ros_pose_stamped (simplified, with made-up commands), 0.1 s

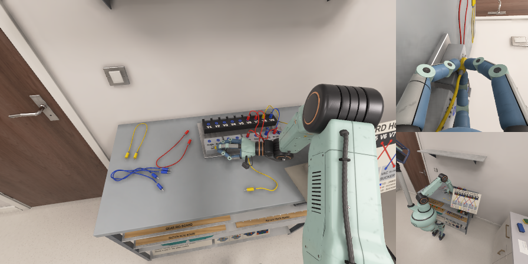R 503 54 915, 32 91 -27, 58 3 81, 9, tips 0 -12 147, 11 6 147, -11 8 147. Base. Camera 52 202 1523, 67 -7 -74, -10 -99 0
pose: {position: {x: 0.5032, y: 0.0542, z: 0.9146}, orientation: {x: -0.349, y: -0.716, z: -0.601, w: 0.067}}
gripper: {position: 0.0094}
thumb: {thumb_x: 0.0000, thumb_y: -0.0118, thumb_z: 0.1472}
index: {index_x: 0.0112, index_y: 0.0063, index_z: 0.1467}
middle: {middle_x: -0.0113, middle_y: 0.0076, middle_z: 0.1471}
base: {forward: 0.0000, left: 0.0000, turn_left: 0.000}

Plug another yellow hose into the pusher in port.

pose: {position: {x: 0.5033, y: 0.0542, z: 0.9145}, orientation: {x: -0.349, y: -0.715, z: -0.601, w: 0.067}}
gripper: {position: 0.0000}
thumb: {thumb_x: 0.0000, thumb_y: -0.0005, thumb_z: 0.1407}
index: {index_x: -0.0017, index_y: -0.0007, index_z: 0.1385}
middle: {middle_x: 0.0030, middle_y: -0.0019, middle_z: 0.1379}
base: {forward: 0.0000, left: 0.0001, turn_left: 0.000}
